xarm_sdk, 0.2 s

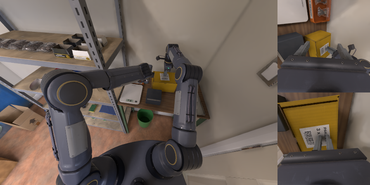R 639 -368 997, 3 -1 -100, 94 -33 3, 13. L 549 -186 1088, 66 -34 -67, 60 -31 74, 91. Base. Head -11 50. Camera 48 -16 1525, 62 -12 -77, -19 -98 0
right.set_servo_cartesian([638.5, -367.8, 996.9, 178.5, -0.2, 70.8])
right.set_gripper_position(102)
left.set_servo_cartesian([548.7, -186.2, 1088.5, 132.4, -0.1, 62.6])
left.set_gripper_position(700)
base.move(0.0, 0.0, 0.0)
head.move(-11.1, 50.4)

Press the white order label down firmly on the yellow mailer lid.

right.set_servo_cartesian([638.5, -367.6, 995.6, 178.6, -0.4, 70.8])
right.set_gripper_position(100)
left.set_servo_cartesian([548.9, -186.2, 1088.4, 132.4, -0.1, 62.6])
base.move(0.0, -0.1, 0.0)
